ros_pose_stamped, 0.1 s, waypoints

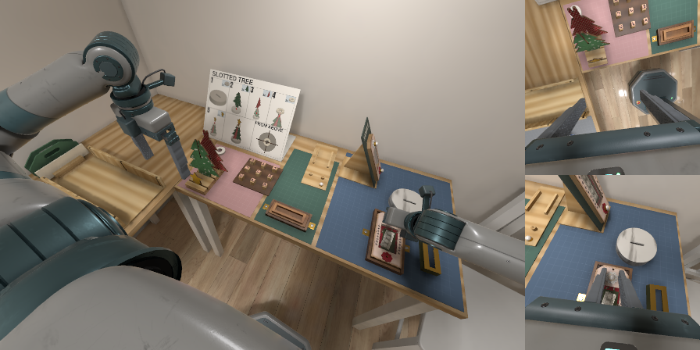R 637 -154 46, 59 8 -81, 14 -99 0, 28. L 325 461 263, 0 0 -100, 0 -100 0, 128. Base. Camera 121 41 670, 56 33 -76, 51 -86 0
right_pose: {position: {x: 0.6368, y: -0.1543, z: 0.0465}, orientation: {x: -0.948, y: -0.069, z: -0.311, w: 0.021}}
right_gripper: {position: 0.0280}
left_pose: {position: {x: 0.3249, y: 0.4605, z: 0.2626}, orientation: {x: 1.000, y: 0.000, z: -0.001, w: 0.001}}
left_gripper: {position: 0.1280}
base: {forward: 0.0000, left: 0.0000, turn_left: 0.000}

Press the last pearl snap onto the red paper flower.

right_pose: {position: {x: 0.6422, y: -0.1202, z: 0.0780}, orientation: {x: -0.948, y: -0.067, z: -0.310, w: 0.025}}
left_pose: {position: {x: 0.3248, y: 0.4605, z: 0.2626}, orientation: {x: 1.000, y: 0.000, z: 0.000, w: 0.000}}
base: {forward: -0.0004, left: 0.0007, turn_left: 0.000}
